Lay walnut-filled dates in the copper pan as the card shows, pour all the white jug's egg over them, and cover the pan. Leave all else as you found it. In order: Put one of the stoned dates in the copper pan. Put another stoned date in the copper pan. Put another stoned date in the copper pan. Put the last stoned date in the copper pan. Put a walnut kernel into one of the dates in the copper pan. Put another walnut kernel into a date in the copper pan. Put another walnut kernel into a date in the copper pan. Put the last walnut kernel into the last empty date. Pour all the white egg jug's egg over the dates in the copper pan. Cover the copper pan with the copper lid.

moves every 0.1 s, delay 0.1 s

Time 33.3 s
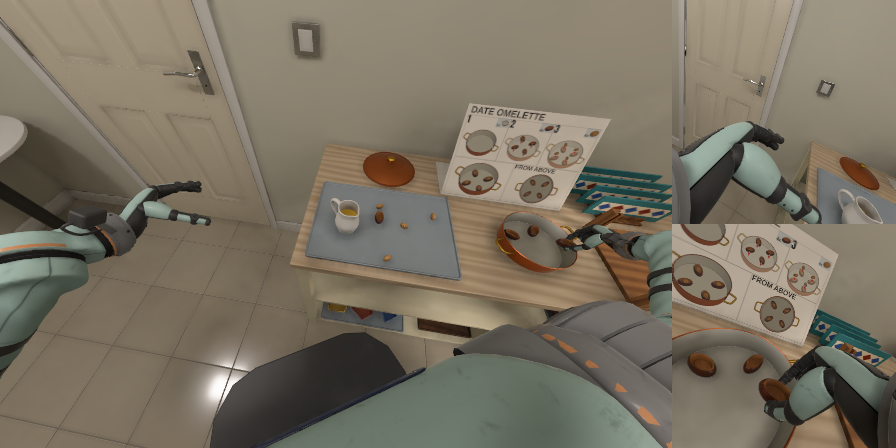C554 R672634332474595517554500584013t512521604i512555605m506538552e621587252 L439580319579545542548497412080t513510603i518411604m503411605e379592223

R499508499
R499519500
R499523500
R499521499
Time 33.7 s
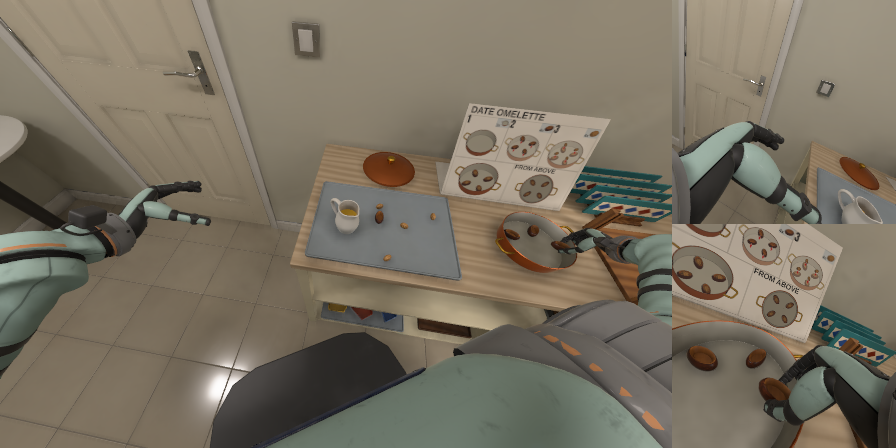C554 R672639332474595517554500584013t513521604i512555605m506538552e620589254 L439580319579545542548497412080t513510603i518411604m503411605e379592223

R499515499
R499509499
R499504499
hold
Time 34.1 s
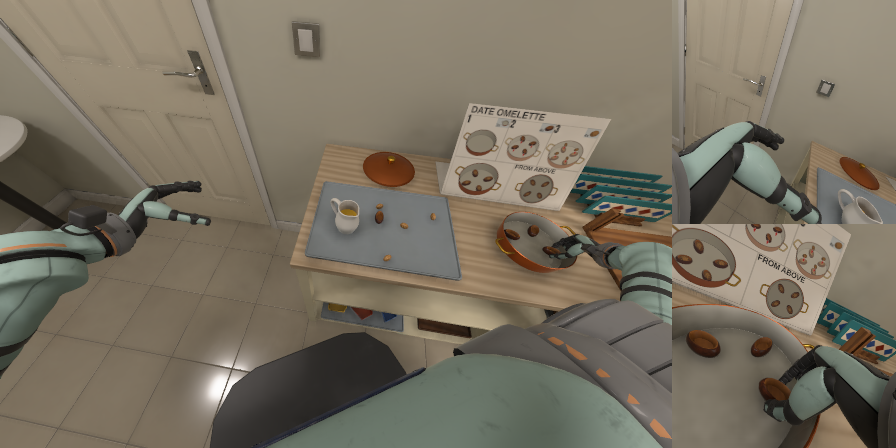C554 R671646332474595517554500584013t513521604i512555605m506538552e618592257 L439580319579545542548497412080t513510603i518411604m503411605e379592223

hold
hold
Rt500505499i501495499
Rt500499500i500499500
Ri500501500
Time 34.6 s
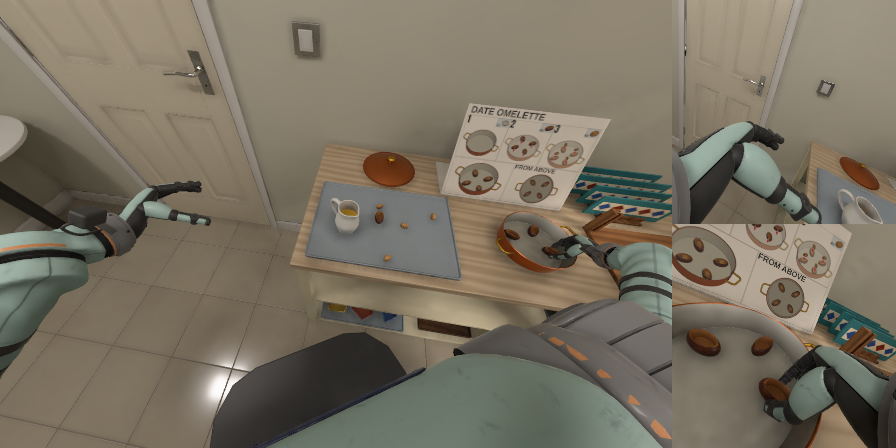C554 R671647332474595517554500584013t513521604i513556605m506538552e618592257 L439580319579545542548497412080t513510603i518411604m503411605e379592223

Rt500499500i500502500
Rt500499500i500502500
Rt500498500i500503500
Rt500493500i500507500m500499504
Rt500494500m500499505
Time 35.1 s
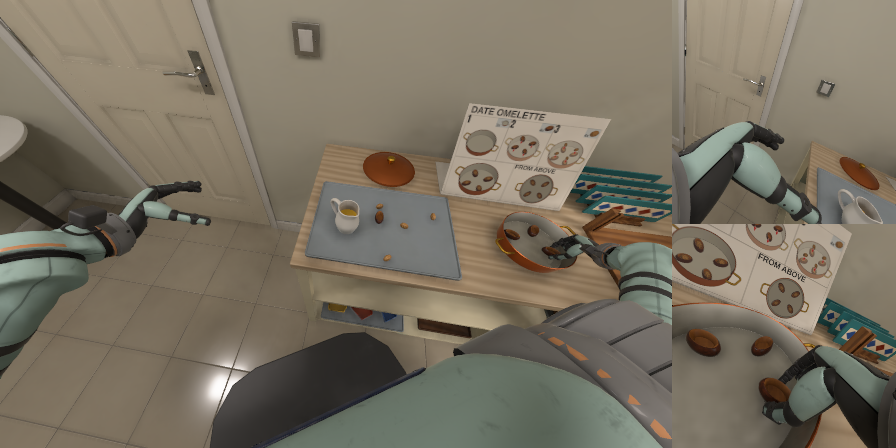C554 R671647332474595517554500584019t513517604i512560605m506538553e618592257 L439580319579545542548497412080t513510603i518411604m503411605e379592223

Rt500496500
Rm499500505
Rm499500505
hold
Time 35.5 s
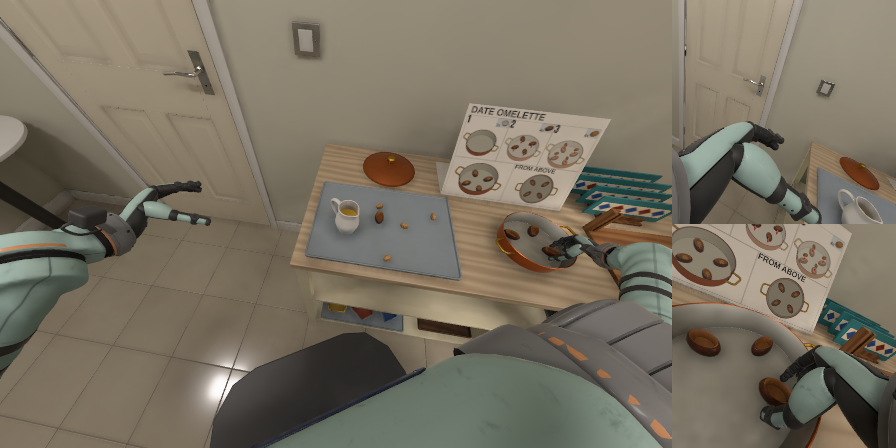C554 R671647332474595517554500584025t513513604i512565605m505537559e618592257 L439580319579545542548497412080t513510603i518411604m503411605e379592223

R500493499
R500484499m500500501
R495475500500499500500
R487469501499496499500
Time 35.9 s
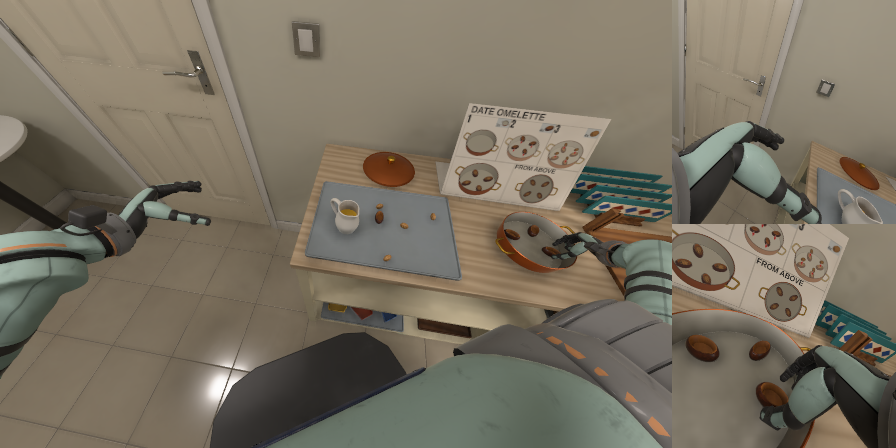C554 R671641333474595517554500584025t513513604i512565605m505537562e619590254 L439580319579545542548497412080t513510603i518411604m503411605e379592223

R478470503499491497500m500500501
R468478506498486495500
R462487507498483495500e499502492
R460494508498482495500e497505496
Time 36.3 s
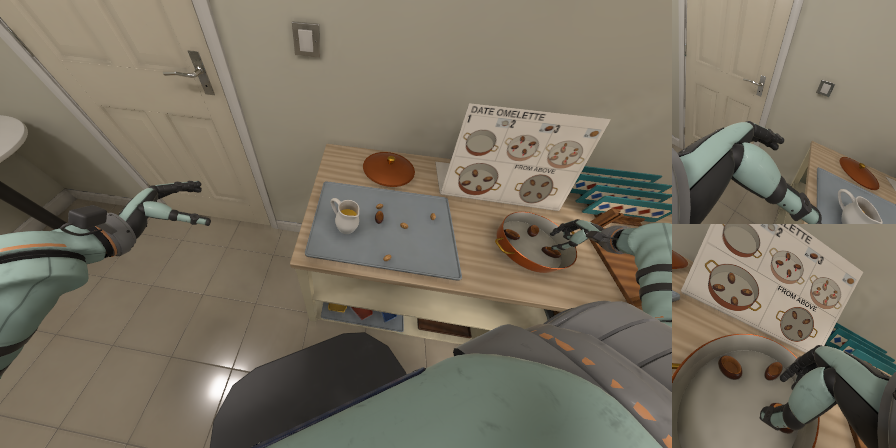C554 R660632335478597510541500591025t513513604i512565605m505537562e621588249 L439580319579545542548497412080t513510603i518411604m503411605e379592223

R460497509498482494500
R460498508498482494500
R460498507499482494500
R459499507500481494500
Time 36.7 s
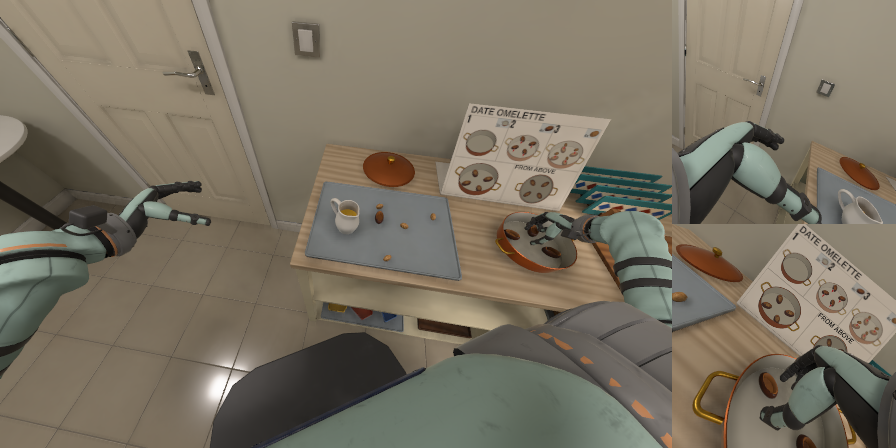C554 R643632338485599502515500599025t513513604i512565605m505537562e620590247 L439580319579545542548497412080t513510603i518411604m503411605e379592223

R459499508500481494500
R460499508500482495500
R460499507501482495500
R460498507502482494500e496507506
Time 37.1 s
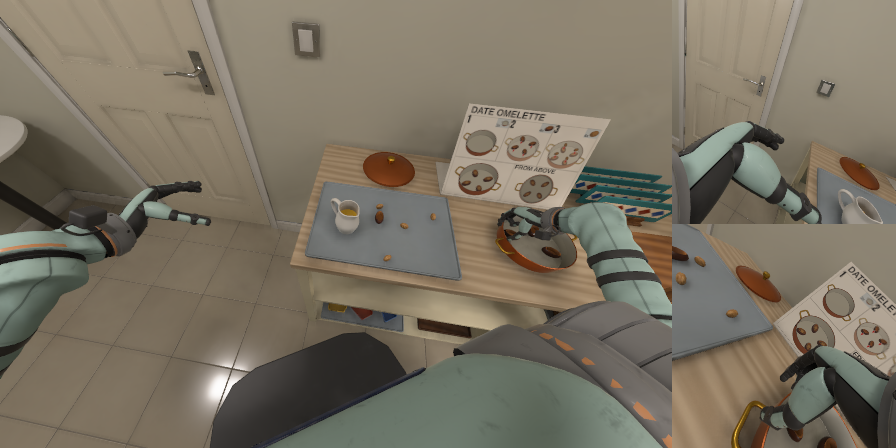C554 R624632343496600499484500599025t513513604i512565605m505537562e619591249 L439580319579545542548497412080t513510603i518411604m503411605e379592223

R460498507502482494500e496507508
R460499507502482494500e496505510
R460499506502483494500e496504510
R460498506503483495500e496505511
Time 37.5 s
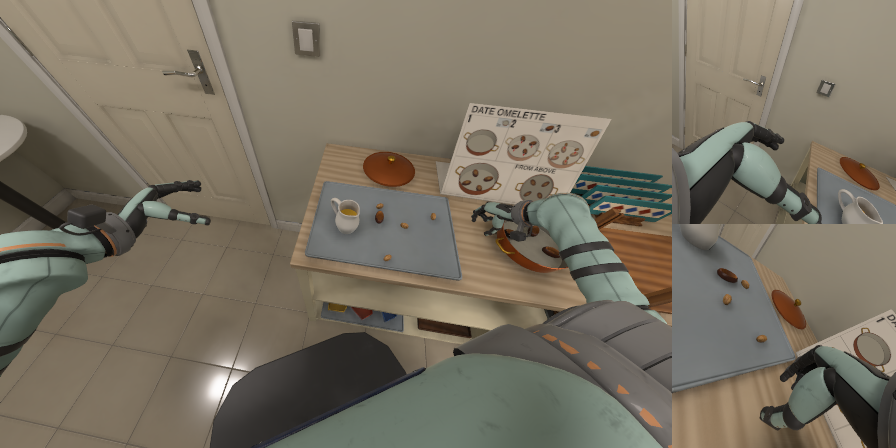C554 R609632346505600502461500592025t513513604i512565605m505537562e618593251 L439580319579545542548497412080t513510603i518411604m503411605e379592223

R460499506503482495500e496505513
R460499507503482495500e495505514
R461499507504482496500e493506514
R461499506505482496500
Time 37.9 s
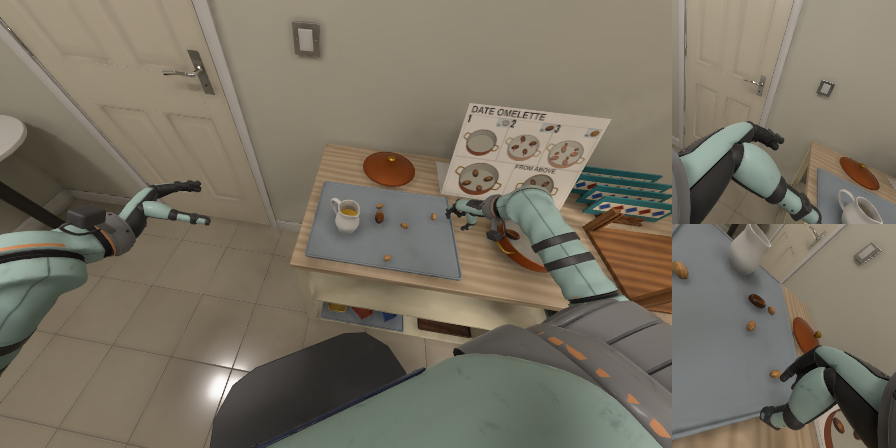C554 R590633350512599510436500576025t513513604i512565605m505537562e615596258 L439580319579545542548497412080t513510603i518411604m503411605e379592223

R461499506505482496500
R461499506505483496500
R461499506505483497500
R461499506505482497500e488508518
